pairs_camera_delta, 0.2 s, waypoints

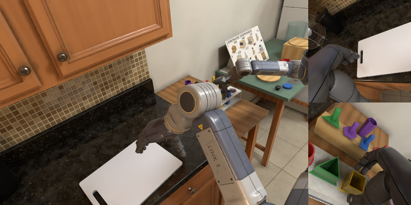R 365 -43 1155, 12 80 59, -56 -44 70, 49, tips 15 13 125, 24 78 126, 6 77 125, -10 41 58, -22 41 53. L 26 133 592, 15 79 59, 90 14 -42, 96, tips 15 12 123, 21 -106 124, 4 -106 125, -13 -107 122, -28 -104 102. Base. Camera 795, -15 -79 -59

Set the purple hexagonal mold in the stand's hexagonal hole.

R: position x=-14 y=-34 z=-13 rotation rx=+0.0 ry=+0.0 rz=+0.0 grip=+14 thumb thumb_x=+0 thumb_y=-5 thumb_z=+0 index index_x=+0 index_y=+8 index_z=-1 middle middle_x=+0 middle_y=+8 middle_z=+0 ring ring_x=+0 ring_y=+0 ring_z=+5 little little_x=+1 little_y=-1 little_z=+5 | L: position x=+0 y=+0 z=+0 | base forward=+0 left=+0 turn_left=+0.0
